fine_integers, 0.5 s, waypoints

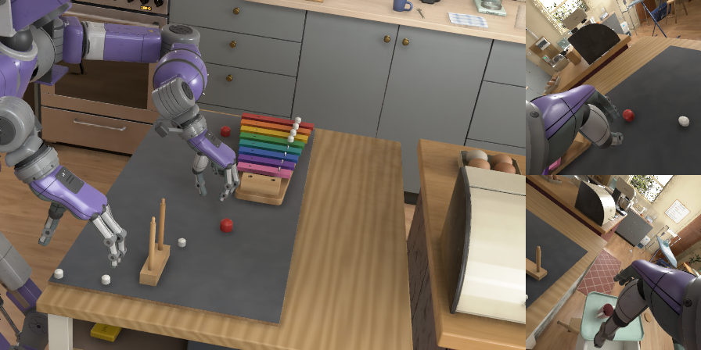R 388 -433 1097, 0 0 -100, 100 0 0, 96, tips 15 -12 123, 21 106 124, 4 106 125, -13 107 122. L 512 26 961, 0 0 -100, -100 4 0, 26, tips 15 -26 124, 24 -67 125, 7 -67 125, -10 -41 66. Base. Camera 723 -1346 1767, -7 88 -48, 98 14 12
38790,-43339,109708,22212,22208,-17,9600,1493,-1202,12307,2112,10564,12424,394,10633,12533,-1255,10668,12163,51239,2622,96072,-21712,22695,-45,2578,1505,-2634,12415,2413,-6736,12547,660,-6689,12502,-993,-4055,6591,0,0,0

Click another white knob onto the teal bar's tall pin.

38785,-43352,109706,22215,22212,10,9600,1492,-1200,12307,2113,10562,12425,393,10631,12533,-1256,10666,12164,47637,-7672,94112,-22220,22213,14,2589,1501,-2678,12437,2411,-6743,12546,658,-6696,12499,-991,-4059,6557,-4,-4,-1
